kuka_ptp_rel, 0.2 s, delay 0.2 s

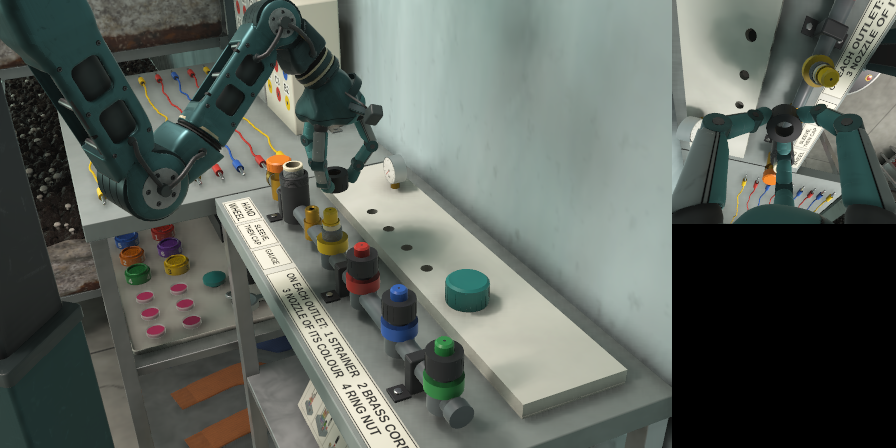R joints 29 11 119 -20 -95 -156, 397 -218 986, 0 0 -100, -48 87 0, 33, tips 0 -25 151, 22 13 151, -21 12 151. Torso joints 766. Base. Camera -560 -566 1468, 82 30 -48, 32 -95 -5

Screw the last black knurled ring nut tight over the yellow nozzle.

PTP_REL {A1 3.35, A2 -1.75, A3 2.96, A4 2.78, A5 -0.36, A6 -3.23}
GRIP(18.7)
SET_thumb({thumb_x 0.0, thumb_y -5.8, thumb_z 2.9})
SET_index({index_x 6.9, index_y 3.4, index_z 5.3})
SET_middle({middle_x -6.4, middle_y 4.0, middle_z 4.9})
